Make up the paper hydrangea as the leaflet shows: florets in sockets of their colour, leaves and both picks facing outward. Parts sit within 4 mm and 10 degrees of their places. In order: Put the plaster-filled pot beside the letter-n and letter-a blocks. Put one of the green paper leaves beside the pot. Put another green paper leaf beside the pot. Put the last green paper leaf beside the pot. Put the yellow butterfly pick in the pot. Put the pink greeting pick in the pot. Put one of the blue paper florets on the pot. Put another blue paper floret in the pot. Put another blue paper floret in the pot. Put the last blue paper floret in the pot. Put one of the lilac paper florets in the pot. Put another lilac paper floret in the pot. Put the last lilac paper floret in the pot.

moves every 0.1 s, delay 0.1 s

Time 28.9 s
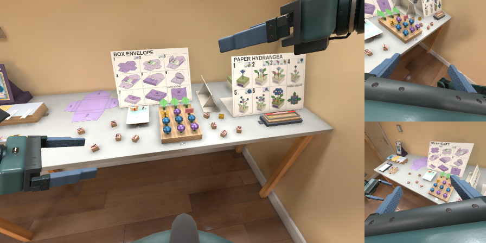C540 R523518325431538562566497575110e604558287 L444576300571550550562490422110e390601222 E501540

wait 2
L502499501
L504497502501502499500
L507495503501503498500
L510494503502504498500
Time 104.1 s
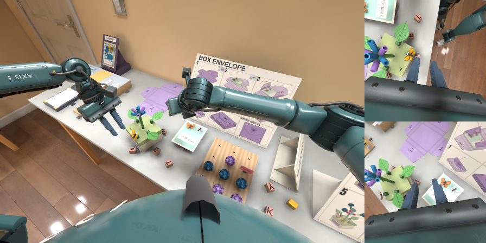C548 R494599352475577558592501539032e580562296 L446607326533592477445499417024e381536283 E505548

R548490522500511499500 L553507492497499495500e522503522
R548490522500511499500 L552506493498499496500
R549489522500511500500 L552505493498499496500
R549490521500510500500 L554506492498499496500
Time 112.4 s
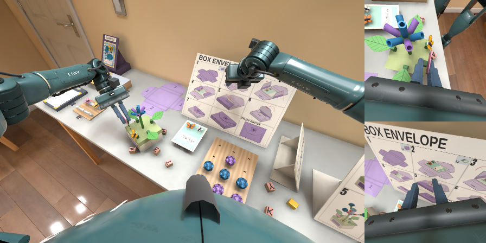C547 R546588375499577563600501501032e600553288 L442616346543577452425500434011e405551302 E505548

L502507501499500502500
L502507500
L501505500
L500503500499500500500
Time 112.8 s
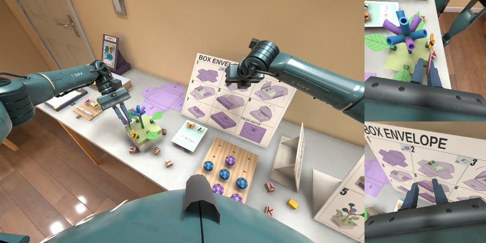C548 R546588375499577563600501501032e600553288 L443618346541577451425498434011e407552303 E505548

hold
L500500500500500500500
hold
hold
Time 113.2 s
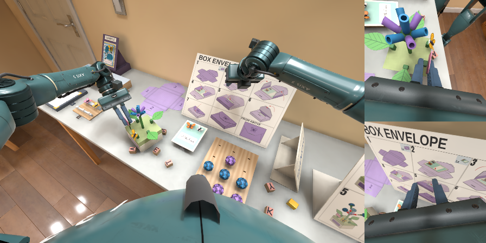C548 R546588375499577563600501501032e600553288 L443619346541577451425498434011e408552303 E505548

L500500501
L500501501501500499500
L501504500
L500506500
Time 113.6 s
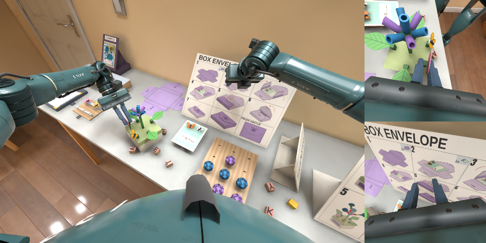C548 R546588375499577563600501501032e600553288 L443619347542577451425499434011e407552303 E505548

L500509500
L500512500
L500513500
L500510500
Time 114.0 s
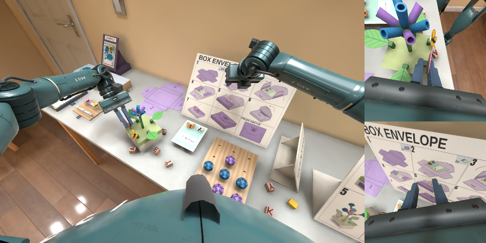C547 R546588375499577563600501501032e600553288 L443623347542577451425499434011e409555303 E505548

L500505500
hold
hold
L500501500500500500505
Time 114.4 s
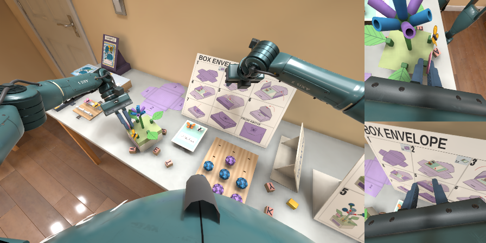C547 R546588376499577563600501501032e600553288 L443625347542577451425499434011e410556304 E505548

hold
hold
hold
L498493502
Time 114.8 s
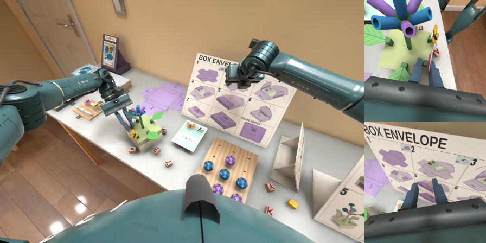C547 R546588375499577563600501501032e600553288 L443626347542577451425499434016e410556304 E505548

L495480505
L495468507
L497461507e496478502
L501457504500499500500
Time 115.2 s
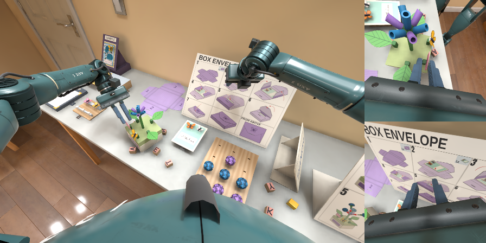C547 R546588375499577563600501501032e600553288 L441616349542577451425499434016e409553304 E505548

L507456500
L515457495500499500500
L523460490500498500500
L529463485499497499530
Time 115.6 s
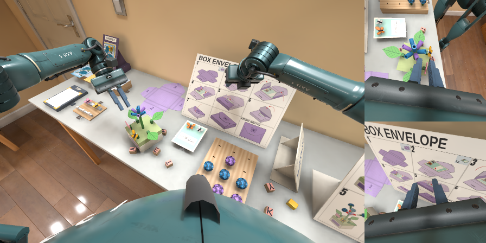C548 R546588375499577563600501501032e600553288 L446598348542577453426499433016e404543303 E505548

L534467481499497499500
L538473478500497500500e491485494
L542477476500497500500e495485496
L543484475499496499500e498490498
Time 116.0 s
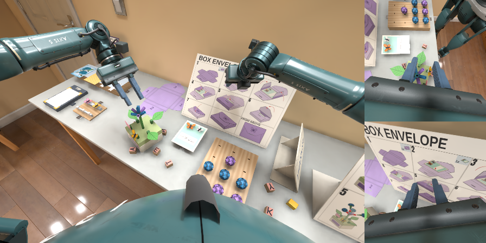C547 R546588375499577563600501501032e600553288 L461585340545577455429499429040e399536300 E505548

L544493475499495499500
L545502475499494499500
L545509476500494499500
L544517477500493500500
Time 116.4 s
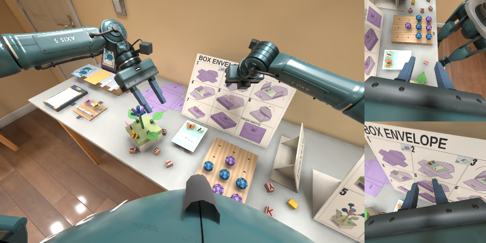C547 R546588375499577563600501501032e600553288 L481582329548577458435499424046e399533300 E505548

L542524478500493500500e511507507
L539529479500494499500e514506508
L538532480500494499500e516510509
L537533481500494500500e519513510
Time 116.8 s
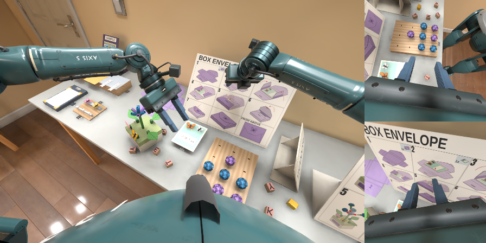C547 R546588375499577563600501501032e600553288 L498592319552577463442500418046e404535303 E505548

L536534481500495500500e522512510
L534537481500496500500
L533537483500497500500
L532538483
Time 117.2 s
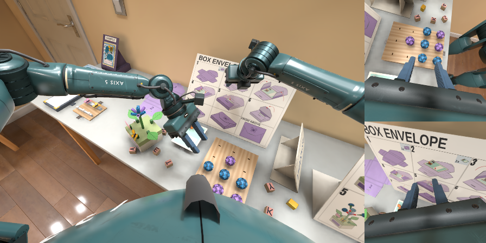C548 R546588375499577563600501501032e600553288 L514607311554577466448499415046e414541307 E505548

L531539483501498500500
L526534486
L519526489
L510516494
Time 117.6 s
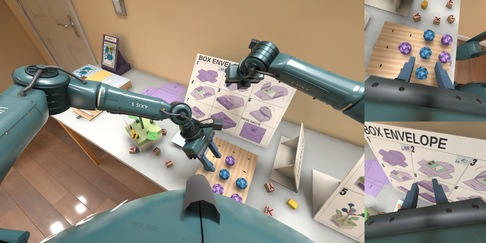C547 R546588375499577563600501501032e600553288 L526623304555577468450500414046e426549310 E505548

L504506497
hold
hold
hold
L505507498499500500497
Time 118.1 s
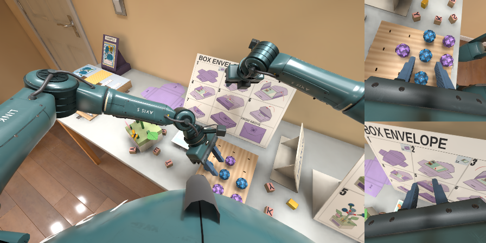C547 R546588375499577563600501501032e600553288 L528625303555577468450500414046e429552310 E505548

L510514495499500501496
L511516493
L510514494
L508512495
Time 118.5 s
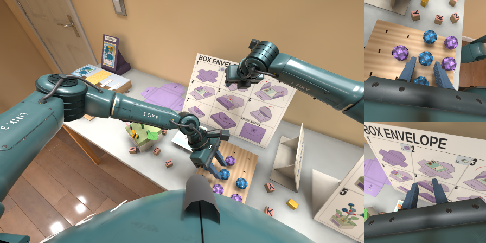C548 R546588375499577563600501501032e600553288 L531630301555577467450499414042e433555310 E505548

L507509496500500500500
L504505498
L501502499
hold
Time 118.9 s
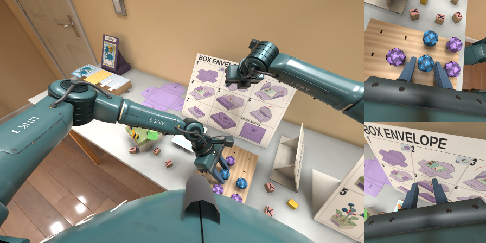C547 R546588375499577563600501501032e600553288 L534634299554577467450499414042e437557310 E505548

L500500500500500500497
L500500500500500500496
L500500500500500500497
hold
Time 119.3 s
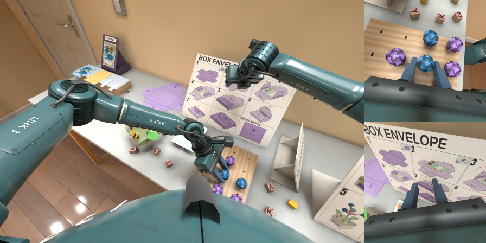C547 R546588375499577563600501501032e600553288 L534634299554577467450499414038e437558310 E505548

L500500500500500500497
hold
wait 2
L500486500
L500471500e495478504
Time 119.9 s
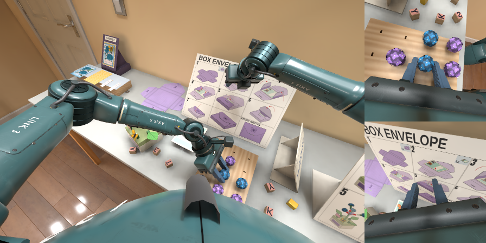C547 R546588375499577563600501501032e600553288 L534634299555577467450499414034e437558310 E505548

L498461501e494470505
L494458503
L484460510
L473465517
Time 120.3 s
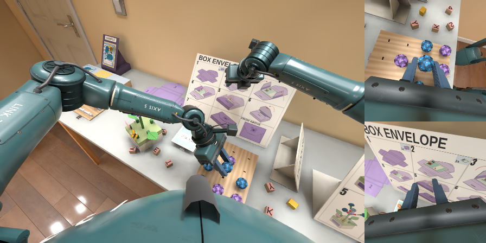C547 R546588375499577563600501501032e600553288 L533619300554577467450499414034e434546312 E505548

L463474522500500499500
L458481526
L456484528
L456484528500499500500
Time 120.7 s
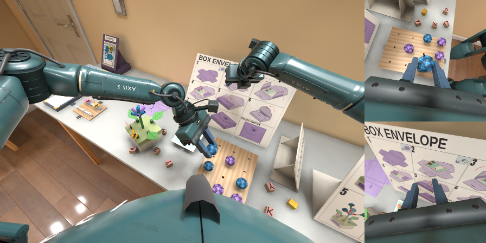C547 R546588375499577563600501501032e600553288 L518607309555577468450499413034e418541309 E505548

L456484528e469493487
L456484528500500499500e473493488
L456485527
L456485528500500500500
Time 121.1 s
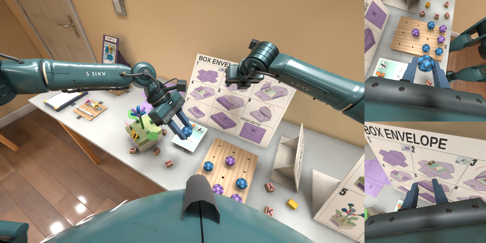C547 R546588376499577564600501501032e600553288 L499600321556577468451500413034e404539303 E505548

L456484528
L456484528
L456484527500500500500
L456484528e492493493
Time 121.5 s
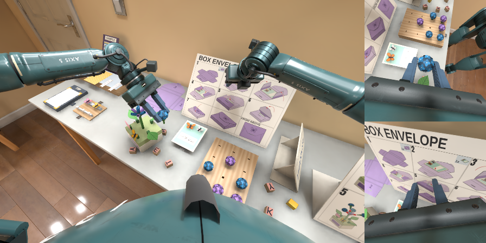C547 R546588375499577563600501501032e600553288 L480593333556576468451500413034e396538298 E505548

L457485527500499500500
L460486526
L471494518
L484503510
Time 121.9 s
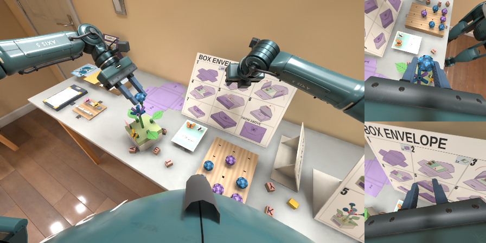C547 R546587375499577563600501501032e600553288 L461585345557576469452500412034e394535296 E505548

L494505504
hold
L500501500
hold
hold
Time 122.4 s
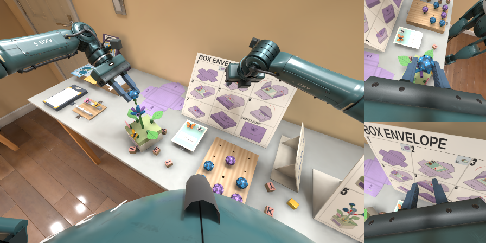C547 R546587375499577563600501501032e600553288 L456586348557576469452500412034e394536296 E505548

hold
L501500500
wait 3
L500504501500500501500
L500507501499500502500
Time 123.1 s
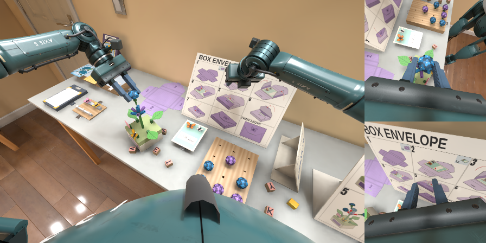C547 R546587375499577563600501501032e600553288 L456586348557576469452500412034e394536296 E505548

L500509501499500502500
L500510501
L500511500
L500512500
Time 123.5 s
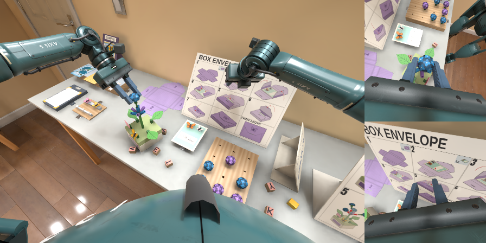C547 R546587375499577563600501501032e600553288 L456590348555577468452498412034e396537297 E505548

L499511500
L499509500
hold
hold
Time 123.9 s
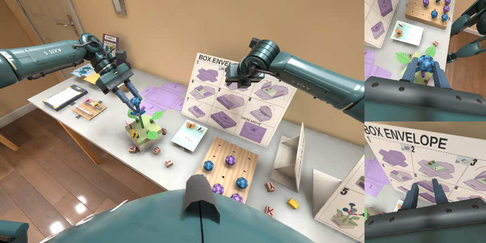C548 R546587375499577563600501501032e600553288 L456594348555577468452498412034e396539297 E505548

L500501500500500500512
hold
hold
hold
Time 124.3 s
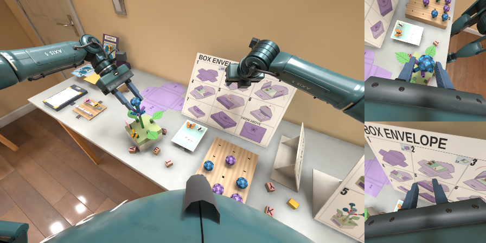C547 R546587375499577563600501501032e600553288 L456595348555577468452498412046e396539297 E505548

L500498500
L498489502
L498480501
L513481491e497489498
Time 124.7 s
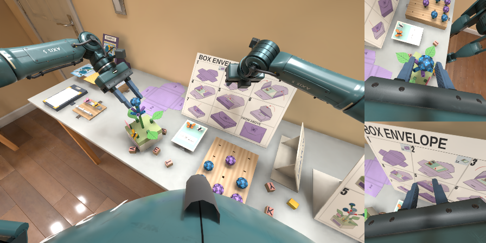C548 R546587375499577563600501501032e600553288 L456592349555577468452498412046e396539297 E505548

L532489479500500499500e497490498
L543496473
L545500471499501499500
L546501471499501498500
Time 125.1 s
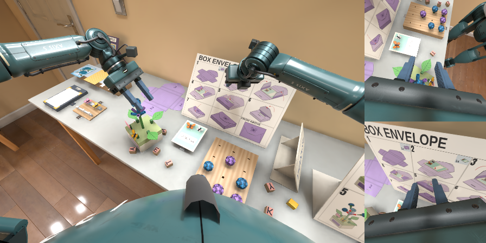C547 R546588375499577563600501501032e600553288 L470588340555577468452498412046e395536297 E505548

L546504471499500498500
L545507472499500498500
L545511472499500498500e514502509
L544515472499500498500e518503511
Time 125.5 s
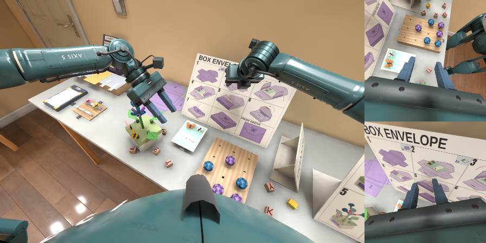C547 R546588375499577563600501501032e600553288 L490591327557575467451498413046e398537299 E505548

L543519473499500498500
L541523474499500498500
L540527475499501497500
L539529476
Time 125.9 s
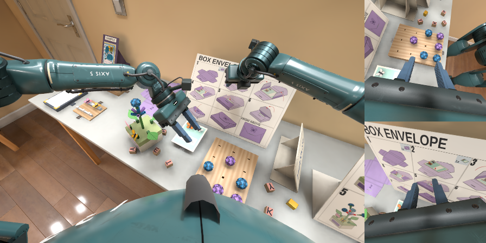C547 R546588375499577563600501501032e600553288 L508600316559573465451499413046e407540304 E505548

L538530476499500498500
L538530476499500497500e530517508
L538531477499500497500
L537531478
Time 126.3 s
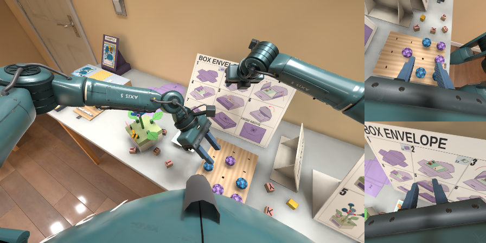C547 R546588375499577563600501501032e600553288 L525613305562570464450499414046e420548309 E505548

L535531478500500498500
L528526483
L518519489
L509509496
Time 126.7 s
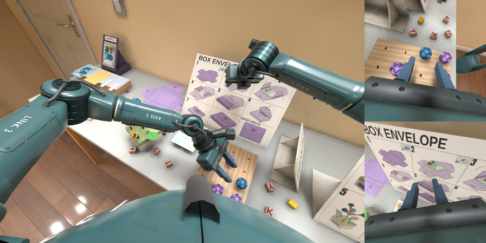C547 R546588375499577563600501501032e600553288 L539625297563568463449500414046e434557310 E505548

L503503499
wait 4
L499500500
hold
L499500501
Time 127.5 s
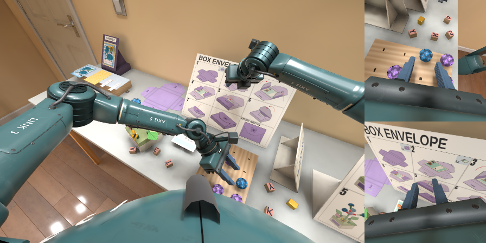C547 R546588375499577563600501501032e600553288 L540626296563568463450500414046e436558310 E505548

hold
L500500500
L501501499499500500497
L506506495
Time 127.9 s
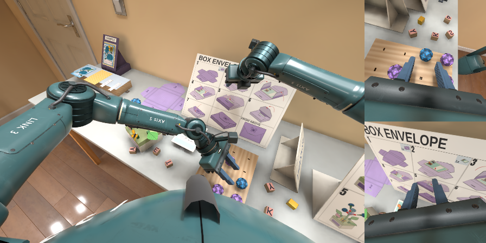C547 R546588375499577563600501501032e600553288 L540626296563568463450500414046e436558310 E505548

L512511492499500501500
L514513491
L512512493
L509511494
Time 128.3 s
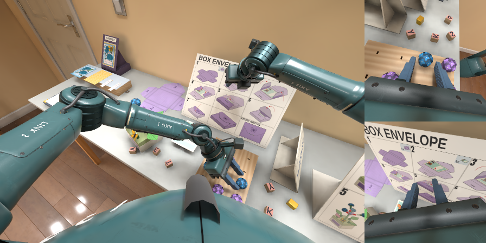C547 R546588375499577563600501501032e600553288 L545631293562568462449499414043e441561309 E505548

L508509495
L505505498
hold
hold
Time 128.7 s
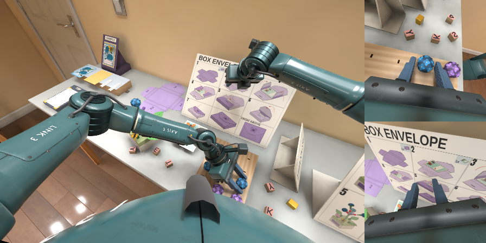C547 R546588375499577563600501501032e600553288 L548634291563568462450499414043e444564308 E505548

L500500500500500500497
L500500500500500500496
L500500500500500500497
hold
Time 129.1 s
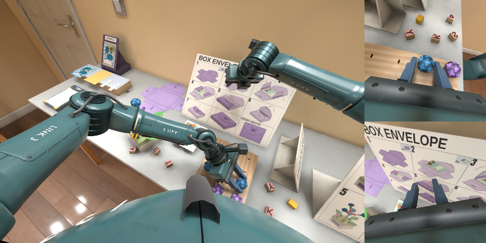C547 R546588375499577563600501501032e600553288 L548634291563568462449499414037e445564308 E505548

L500500500500500500497
hold
L500500500500500500497
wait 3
L500486500
